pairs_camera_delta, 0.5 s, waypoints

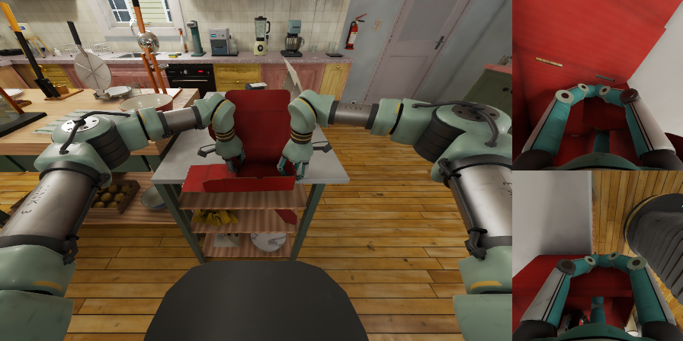R 130 18 599, 0 74 67, -48 59 -65, 3, tips 0 -3 145, 6 5 139, -15 9 143. L -83 -9 653, 9 66 75, -80 -40 45, 1, tips 0 2 144, 3 -7 145, -14 7 144. Base. Head 0 42. Camera 1286, 0 -74 -67

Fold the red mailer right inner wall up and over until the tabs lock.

R: position x=-3 y=+6 z=+5 rotation rx=-0.5 ry=-0.1 rz=+0.0 grip=+2 thumb thumb_x=+2 thumb_y=+12 thumb_z=-7 index index_x=+1 index_y=-1 index_z=+0 middle middle_x=+1 middle_y=-9 middle_z=-2 | L: position x=-3 y=+21 z=+16 rotation rx=-1.7 ry=-0.6 rz=-0.7 grip=+35 thumb thumb_x=+0 thumb_y=-24 thumb_z=-17 index index_x=-27 index_y=+21 index_z=-27 middle middle_x=+40 middle_y=+8 middle_z=-28 | base forward=+0 left=+0 turn_left=+0.0
